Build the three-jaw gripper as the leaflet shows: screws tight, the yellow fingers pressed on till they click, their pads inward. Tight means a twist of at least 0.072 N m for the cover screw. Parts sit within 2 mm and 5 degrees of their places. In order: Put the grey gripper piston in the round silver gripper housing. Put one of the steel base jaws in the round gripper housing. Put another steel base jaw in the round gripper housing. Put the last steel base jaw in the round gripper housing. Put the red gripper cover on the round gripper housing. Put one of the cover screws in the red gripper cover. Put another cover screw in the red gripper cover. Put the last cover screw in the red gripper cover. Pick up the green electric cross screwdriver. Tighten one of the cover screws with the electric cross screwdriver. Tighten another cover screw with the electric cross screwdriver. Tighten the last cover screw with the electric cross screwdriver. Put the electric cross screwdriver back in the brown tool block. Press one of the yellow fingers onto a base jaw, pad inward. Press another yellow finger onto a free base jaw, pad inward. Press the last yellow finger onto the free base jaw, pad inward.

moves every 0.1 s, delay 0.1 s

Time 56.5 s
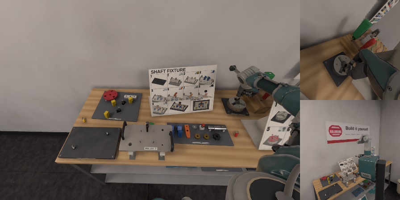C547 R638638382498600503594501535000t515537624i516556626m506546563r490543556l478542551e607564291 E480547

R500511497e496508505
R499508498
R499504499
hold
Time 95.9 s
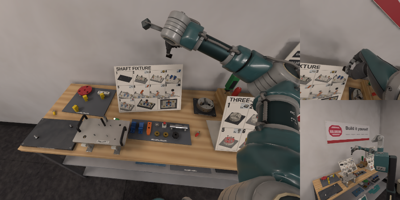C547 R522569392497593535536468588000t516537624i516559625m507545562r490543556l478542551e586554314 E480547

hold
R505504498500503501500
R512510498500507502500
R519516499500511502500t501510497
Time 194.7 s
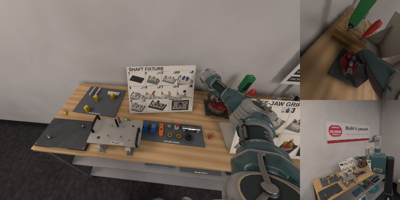C547 R605653387500600503597501478002t517534606i519556607m507545563r490543556l478542551e584586308 E480547

Rr500497505l500499503
R500498498m500500506r500499506l501499505
R500492498m500500506
R499485498r500500502l500500503
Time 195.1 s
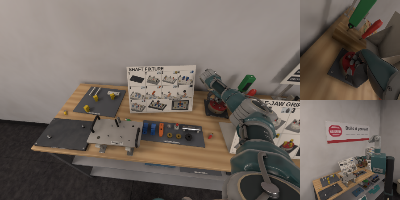C547 R605652387500600503597501478005t517532606i518561607m507544569r490540561l478540554e584586308 E480547

R499479498m500500502r500500502l500500502
R499476498m500500502r500500502l500500502
R499477498r500500502
R499481498r500500502
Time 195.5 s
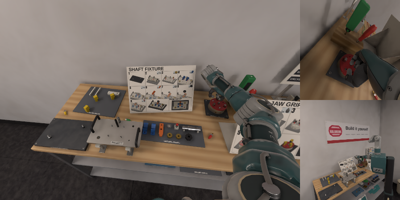C547 R605645387500600503597501478005t517532606i518561608m507543573r490541564l478540558e587583308 E480547

R499489498
Rl501499501
hold
hold
R499498498
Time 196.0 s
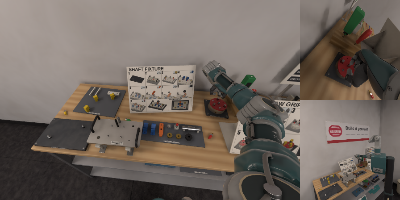C547 R605640387500600503597501478005t517532606i518561608m507543574r490540566l479539560e588582307 E480547

Re500492503
Re502486503
Re501485505
Re500487504
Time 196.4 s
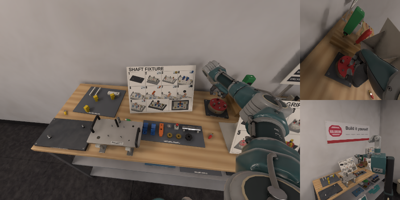C547 R605640387500600503597501478005t517532606i518562608m507543574r490540566l479539560e589579308 E480547

Re499487505
Re499487504
Re498487505
Re497488506
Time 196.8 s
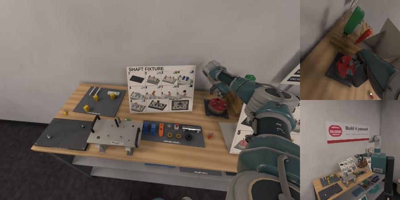C547 R605640387500600503597501478005t517532606i518562608m507543574r490540566l479539560e590573309 E480547

Re496488507
Re496489506
Re496489505
Re495490506
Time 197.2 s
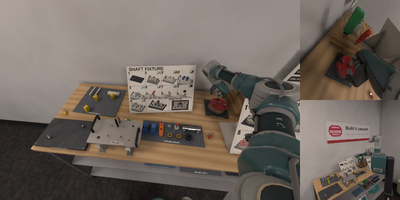C547 R605640387500600503597501478005t517532606i518562608m507543574r490540566l479539560e589567310 E480547

Re494489506
Re494489505
hold
hold
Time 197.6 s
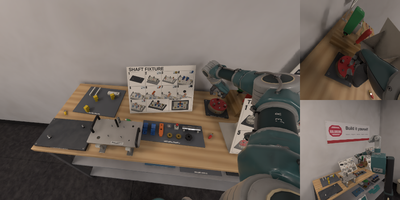C547 R605640387500600503597501478005t517532606i518562608m507543574r490540566l479539560e588562312 E480547

hold
R499498498
R496493500501499500500
R492486501502498499500
R489479502502497498500
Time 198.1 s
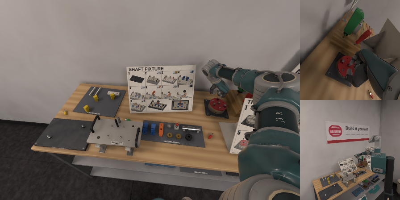C547 R604638387500600504598501479005t517532606i518562608m507543574r490540566l479539560e588561312 E480547

R486473503503496498500
R482467504504495498500e504486498
R480462505505494497500e503485497
R479459506505494497500e501486499
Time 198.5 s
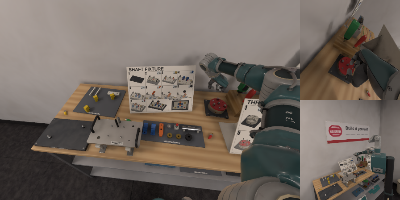C547 R598627389502600509599499485005t517532606i518562608m507543574r490540566l479539560e590557310 E480547

R479459506505494497500e500486499
R478459506505494497500
R477460506505493497500
R476461506506493497500
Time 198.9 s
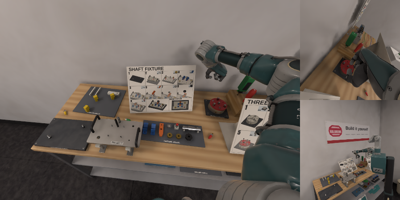C547 R589609393506598516600495494005t517532606i518562608m507543574r490540566l479539560e591549309 E480547

R476461507506493497500
R476461507507492497500
R476462507507492497500
R478465506507493498500e495487502
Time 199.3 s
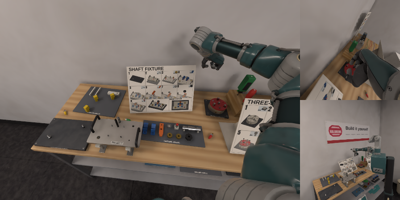C547 R580593397508596526599491504005t517532606i518562608m507543574r490540566l479539560e591545309 E480547

R480468505506494498500
R484474504505495498500
R487481503503496498500
R493490501
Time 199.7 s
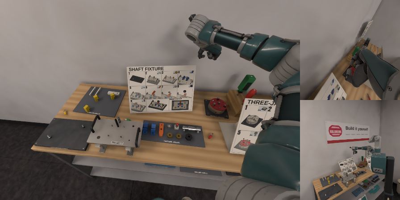C547 R572581400508594534598487512005t517532606i518562608m507543574r490540566l479539560e589540310 E480547

R497496499501499500500
hold
hold
hold
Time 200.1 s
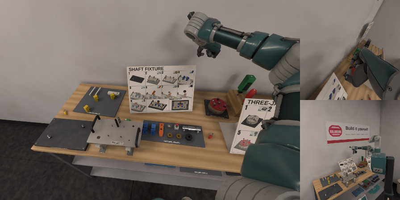C547 R571579401508593535598487513005t517532606i518562608m507543574r490540566l479539560e588540310 E480547

B502504500
B505510500
B509518500
B512526501
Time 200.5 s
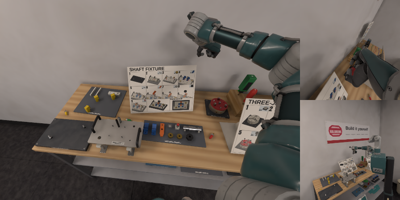C547 R570579401508593536598487513005t517532606i518562608m507543574r490540566l479539560e588540310 E480547

R497498498 B515533501
B518539500
B521545500
B524550500
